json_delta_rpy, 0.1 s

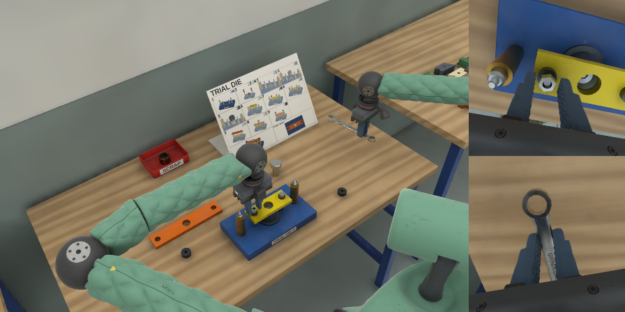R 749 -401 98, 0 0 -100, -30 95 0, 16. L 595 122 121, 0 0 -100, 18 -98 0, 27. Base. Camera -199 480 1147, 68 -27 -68, -42 -91 -7

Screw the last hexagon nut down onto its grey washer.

{"right": {"grip": 0.00}, "left": {"rotation": {"roll": 0.0, "pitch": 0.0, "yaw": 11.9}}}
